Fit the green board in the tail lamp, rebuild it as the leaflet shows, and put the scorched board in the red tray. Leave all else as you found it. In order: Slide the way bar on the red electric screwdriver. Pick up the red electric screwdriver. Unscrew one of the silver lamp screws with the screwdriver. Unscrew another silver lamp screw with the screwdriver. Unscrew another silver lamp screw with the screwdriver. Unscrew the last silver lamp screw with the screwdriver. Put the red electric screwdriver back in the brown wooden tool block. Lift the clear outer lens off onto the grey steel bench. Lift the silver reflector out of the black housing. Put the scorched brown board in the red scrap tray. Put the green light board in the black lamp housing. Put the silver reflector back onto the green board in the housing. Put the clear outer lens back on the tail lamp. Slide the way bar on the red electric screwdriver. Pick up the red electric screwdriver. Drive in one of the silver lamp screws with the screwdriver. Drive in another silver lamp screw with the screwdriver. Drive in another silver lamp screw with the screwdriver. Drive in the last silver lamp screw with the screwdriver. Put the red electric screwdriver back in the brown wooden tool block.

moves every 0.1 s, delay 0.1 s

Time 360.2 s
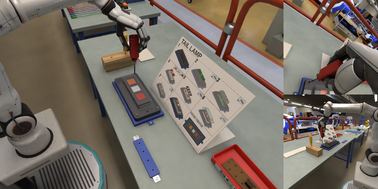C546 R485614446508599489599493508036t518543675i530599678m506602678r482593673l461596655e373566375

hold
hold
hold
hold
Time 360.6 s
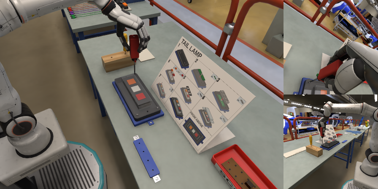C546 R485615446508599489599493508036t518543675i530599678m506602678r482593673l461596655e373566375

R500511499
hold
hold
hold
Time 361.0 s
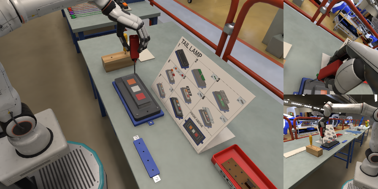C546 R485615446508599489599493508036t518543675i530599678m506602678r482593673l461596655e373566375

hold
R499511500
hold
R500511499
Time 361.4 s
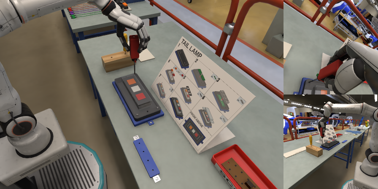C546 R485615446508599489599493508036t518543675i530599678m506602678r482593673l461596655e373566375

hold
hold
hold
hold
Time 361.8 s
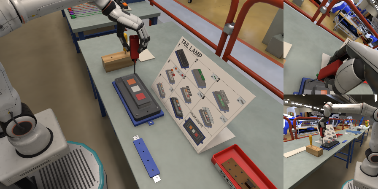C546 R485615446508599489599493508036t518543675i530599678m506602678r482593673l461596655e373566375

hold
hold
hold
hold
